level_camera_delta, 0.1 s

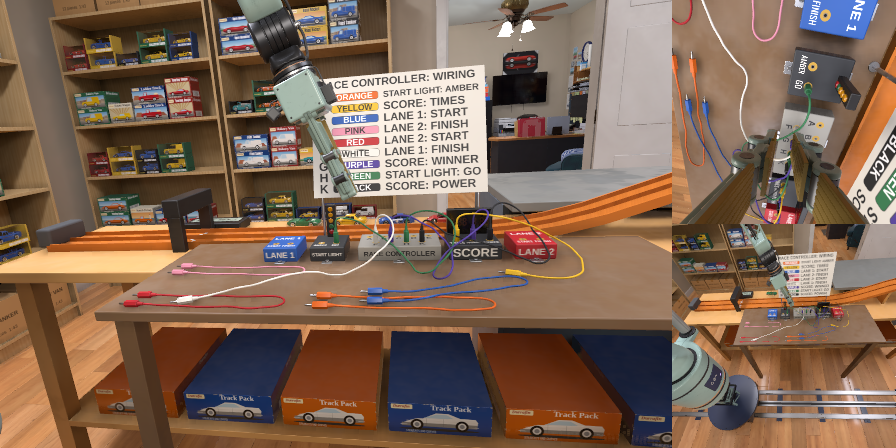R 12 135 841, 37 93 -8, 12 3 99, 20. Base. Camera 303, -2 25 97, 100 7 0

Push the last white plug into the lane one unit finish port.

R458486470499498513500 B500500500
